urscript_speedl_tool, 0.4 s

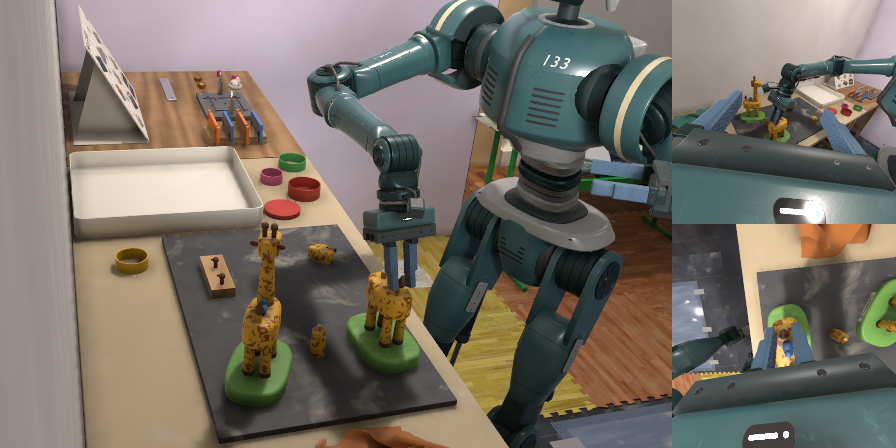R 170 679 1108, 14 94 -31, -89 -2 -45, 22. L 425 442 1053, -95 7 30, 30 13 94, 110. Base. Camera 845, 4 46 88, 100 -9 0

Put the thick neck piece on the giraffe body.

speedl(in_tool([0.024, 0.010, -0.084, 0.00, 0.00, 0.00]), a=5) # right
rq_move(205) # right
speedl(in_tool([0.000, 0.000, 0.000, 0.00, 0.00, 0.00]), a=5) # left
rq_move(0) # left
set_base([0.000, 0.000, 0.000])
